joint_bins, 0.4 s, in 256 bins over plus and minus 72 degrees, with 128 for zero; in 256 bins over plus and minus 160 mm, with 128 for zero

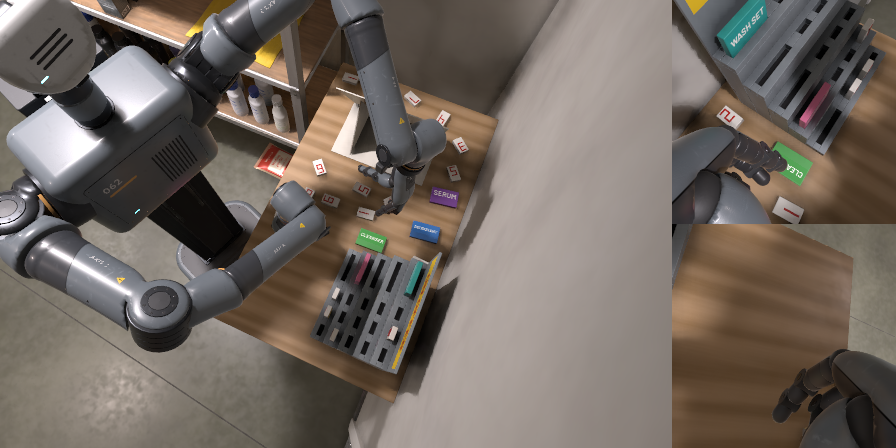R joints 94 9 -100 85 -78 66 6, 325 180 120, -2 56 -83, -18 -82 -54, 26, tips 17 17 123, 26 75 124, 6 44 75, -13 40 67. L joints -46 128 29 111 131 -57 16, 414 338 235, -64 -19 -74, -77 16 62, 96, tips 17 13 122, 29 -106 123, 6 -107 125, -18 -107 121. Torso joints 779. Base. Camera 614 0 1145, -21 22 -95, 72 69 0

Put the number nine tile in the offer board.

118 119 126 119 142 130 163 68 128 128 128 128 128 128 128 128 128 128 128 128 128 128 128 128 128 128 128 255 128 128 128 128 128 128 128 128 128 128 128 128 128 128 128 128
